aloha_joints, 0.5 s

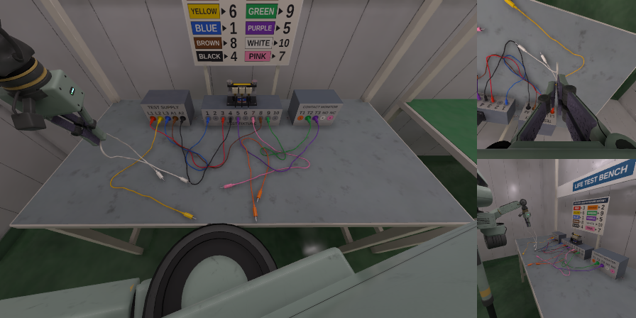R joints -89 106 60 105 -112 -103 -21, 612 221 252, 17 -2 -98, 7 100 -1, 3. Torso joints 603. Base. Head -18 52. Camera 228 -23 525, 59 -19 -79, -31 -95 0
[-1.553, 1.855, 1.043, 1.835, -1.961, -1.805, -0.367, 0.02, 0.603, 0.000, 0.000, 0.000, -0.315, 0.906]

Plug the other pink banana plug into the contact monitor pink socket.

[-1.523, 1.800, 1.249, 1.610, -1.822, -1.768, -0.027, 0.00, 0.601, 0.000, 0.000, 0.000, -0.315, 0.906]
